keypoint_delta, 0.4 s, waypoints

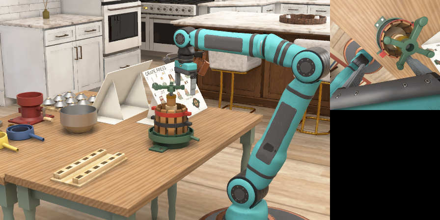R 87 543 2186, 0 100 0, -49 0 87, 110. Camera 798, 0 28 96, 100 0 0

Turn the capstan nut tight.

R467500452497501504502501496
